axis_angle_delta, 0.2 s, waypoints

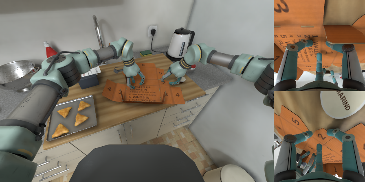R 638 -193 60, 25 37 -90, -97 9 -23, 46, tips 0 -30 147, 30 14 147, -26 15 147. L 607 6 52, -1 -22 -98, 89 45 -10, 42, tips 0 29 147, 25 -14 147, -26 -15 147. Base. Head 0 47. Camera 101 -2 526, 68 0 -73, 0 -100 0

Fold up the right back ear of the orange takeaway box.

right position: -0.1 0.2 0.4; rotation: 0.86 -0.50 0.03 8.3; gripper: 4.4; thumb: 0.0 0.0 0.0; index: -0.6 0.2 0.1; middle: 0.0 0.0 0.0
left position: 0.0 -0.1 -1.2; rotation: -0.70 0.66 -0.28 0.5; gripper: 5.0; thumb: 0.0 0.7 0.2; index: 0.4 0.1 0.2; middle: 0.0 0.0 -0.1
base: 0.0 0.0 0.0
head: -0.1 0.0
